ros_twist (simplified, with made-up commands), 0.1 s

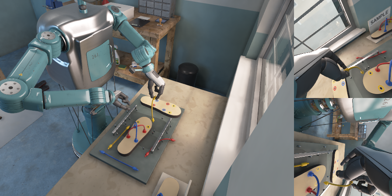R 425 -165 163, 59 35 -73, -51 86 0, 10, tips 15 30 124, 15 66 126, 6 44 74. L 526 -70 197, 1 -16 -99, -100 -7 0, 2, tips 15 -34 125, 16 -58 126, 6 -44 67. Base. Camera 806 -745 817, -33 68 -65, 89 46 3

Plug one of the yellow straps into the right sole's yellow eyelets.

right_twist: {linear: {x: 0.000, y: 0.000, z: 0.000}, angular: {x: 0.00, y: 0.00, z: 0.00}}
right_gripper: {position: 0.010}
right_thumb: {thumb_x: 0.000, thumb_y: 0.000, thumb_z: 0.000}
right_index: {index_x: 0.000, index_y: 0.000, index_z: 0.000}
right_middle: {middle_x: 0.000, middle_y: 0.000, middle_z: 0.000}
left_twist: {linear: {x: -0.036, y: -0.023, z: 0.014}, angular: {x: 0.13, y: -0.01, z: -0.48}}
left_gripper: {position: 0.000}
left_thumb: {thumb_x: 0.000, thumb_y: 0.000, thumb_z: 0.000}
left_index: {index_x: 0.000, index_y: 0.000, index_z: 0.000}
left_middle: {middle_x: 0.000, middle_y: 0.000, middle_z: 0.000}
cmd_vel: {linear: {x: 0.000, y: 0.000}, angular: {z: 0.00}}
